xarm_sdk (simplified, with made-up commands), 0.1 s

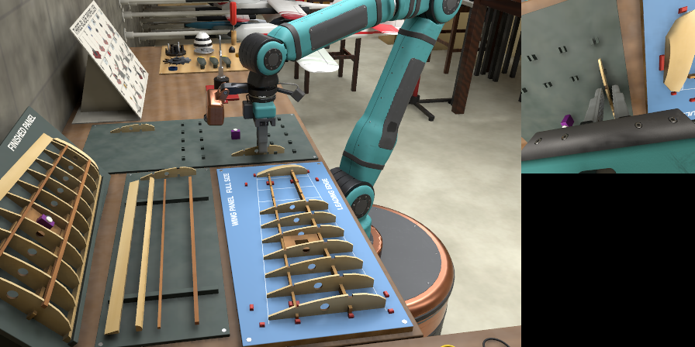R 331 108 19, 0 0 -100, 4 100 0, 16. Camera 536 1162 538, -16 -86 -49, -98 19 0
arm.set_servo_cartesian([330.6, 108.0, 18.8, 179.8, 0.0, 177.6])
arm.set_gripper_position(127)

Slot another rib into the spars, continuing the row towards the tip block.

arm.set_servo_cartesian([330.1, 108.0, 16.1, 179.8, 0.0, 177.6])
